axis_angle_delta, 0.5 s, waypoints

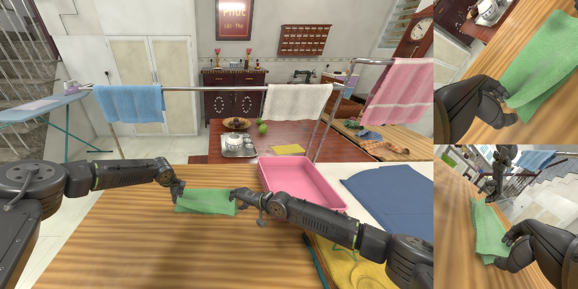R 578 -79 815, 27 33 -91, 58 69 42, 31, tips 13 17 104, 18 61 105, 3 61 105, -11 58 102, -24 60 92. L 597 170 825, -28 6 -96, -94 19 28, 32, tips 13 -16 104, 18 -62 104, 3 -60 105, -11 -60 102, -24 -60 92. Base. Head 0 32. Camera 144 0 1383, 85 0 -53, 0 -100 0

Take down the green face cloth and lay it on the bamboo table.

right position: -0.1 -0.2 0.3; rotation: -0.94 0.32 0.15 0.2; gripper: 3.0; thumb: 0.0 0.0 0.0; index: 0.0 0.0 0.0; middle: 0.0 -0.1 0.0; ring: 0.0 0.2 0.0; little: 0.1 0.3 -0.1
left position: 0.0 0.0 0.5; rotation: -0.02 -1.00 -0.02 1.2; gripper: 3.4; thumb: 0.0 -0.1 0.0; index: -0.1 -0.1 0.0; middle: 0.1 -0.5 0.0; ring: 0.0 -0.1 0.0; little: 0.1 -0.3 -0.1
base: 0.0 0.0 0.0
head: 0.0 0.1
